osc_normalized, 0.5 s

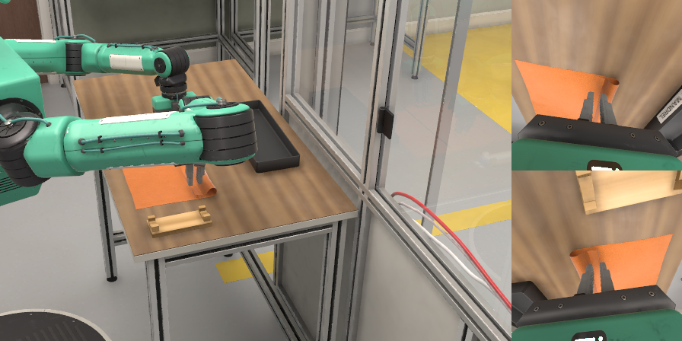R 482 -167 840, 5 20 -98, -97 25 0, 13. L 538 16 841, -6 -20 -98, 97 -26 0, 13. Base. Camera -251 -1500 1826, 48 70 -53, 83 -56 2

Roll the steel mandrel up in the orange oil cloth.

[0.144, 0.165, 0.092, -0.116, -0.016, 0.410, 0.77, 0.123, 0.448, 0.294, 0.000, 0.000, 0.000, 0.77, 0.000, 0.000, 0.000]
